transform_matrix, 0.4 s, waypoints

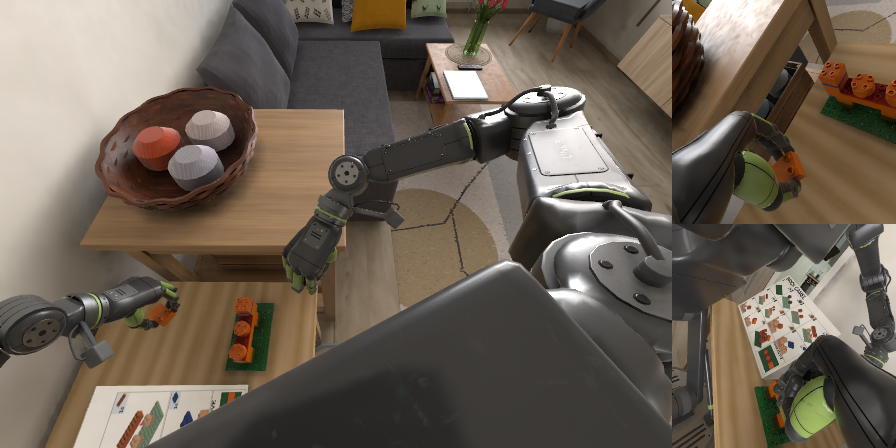R 255 -61 927, -21 26 -94, -48 82 33, 0, tips 21 44 80, 17 48 125, 6 43 74, -10 40 67, -22 39 60. L 375 244 832, -8 9 -99, -56 82 11, 26, tips 15 -24 124, 23 -65 125, 6 -65 125, -10 -42 56, -22 -42 51. Base. Head -26 58. Camera 85 -29 1424, 48 -23 -85, -44 -90 0
right matrix: -0.853 -0.479 -0.207 0.255 -0.520 0.815 0.255 -0.061 0.047 0.326 -0.944 0.927; gripper: 0.000; thumb: 0.021 0.044 0.080; index: 0.017 0.048 0.125; middle: 0.006 0.043 0.074; ring: -0.010 0.040 0.067; little: -0.022 0.039 0.060
left matrix: -0.823 -0.563 -0.076 0.375 -0.568 0.819 0.087 0.244 0.013 0.115 -0.993 0.832; gripper: 0.026; thumb: 0.015 -0.024 0.124; index: 0.023 -0.065 0.125; middle: 0.006 -0.065 0.125; ring: -0.010 -0.042 0.056; little: -0.022 -0.042 0.051
base: 0.000 0.000 0.000
head: -0.452 1.009

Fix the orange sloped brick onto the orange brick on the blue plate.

right thumb: 0.021 0.044 0.081; index: 0.017 0.047 0.125; ring: -0.010 0.040 0.066
left matrix: -0.987 -0.156 -0.027 0.356 -0.158 0.985 0.075 0.179 0.015 0.078 -0.997 0.848; gripper: 0.012; thumb: 0.017 -0.048 0.116; index: 0.022 -0.052 0.121; middle: 0.005 -0.054 0.121; little: -0.021 -0.041 0.052
base: 0.000 0.000 -0.001
